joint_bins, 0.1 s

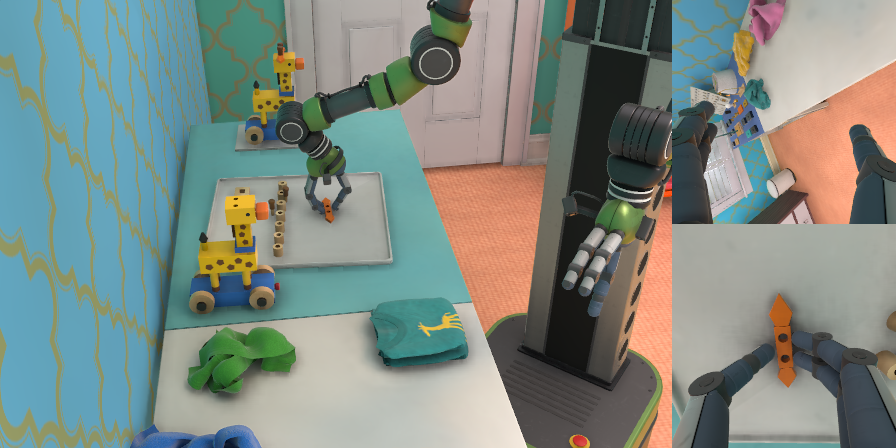R joints 56 11 59 -7 -109 -11, 268 -516 25, 0 0 -100, 71 -71 0, 17, tips 0 -18 145, 12 16 147, -12 16 147. L joints 0 6 112 0 -109 0, 600 221 317, 75 0 -66, -66 0 -75, 126, tips 0 75 145, 12 -74 147, -12 -74 147. Torso joints 762. Base. Camera 1478 479 1029, -65 -52 -56, -61 79 -4

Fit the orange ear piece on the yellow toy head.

128 128 128 128 128 128 0 128 129 128 128 127 128 128 127 128 128 128 128 128 128 128 255 128 128 128 128 128 128 128 128 128 128 128 128 128
